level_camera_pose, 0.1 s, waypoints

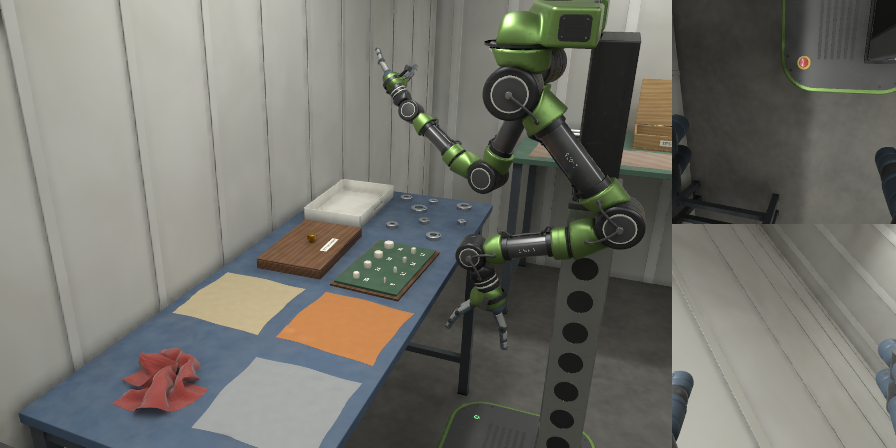R 210 299 2266, 10 -50 86, 87 46 17, 126, tips 0 -75 146, 12 74 147, -12 74 147. L 361 886 1411, -15 98 14, 86 20 -46, 126, tips 0 75 145, 12 -74 147, -12 -74 147. Base. Camera 1690, 0 38 93, 100 1 0
R552575817510450586587546517126t500500500i500500500m500500500 L590722603485598514586520454126t500500500i500500500m500500500 B500500500

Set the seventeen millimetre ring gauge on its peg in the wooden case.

R543581818494462592587544524126
